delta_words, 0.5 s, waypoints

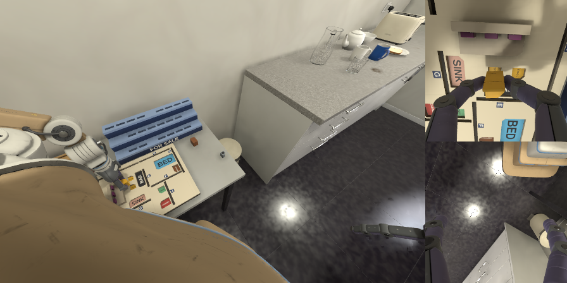R 392 382 14, 0 100 0, -88 0 48, 126, tips 0 -74 146, 0 74 147. L -369 585 244, 0 100 0, -59 0 81, 17, tips 0 15 145, 0 -18 146. Base. Head 29 52. Camera 662, 0 79 62, 100 0 0

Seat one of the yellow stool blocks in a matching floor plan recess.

R right 0t500500500i500500500 L right 10 down 32 away 4 cw 5 close 15t500474486i500539477 B500500500 E499500
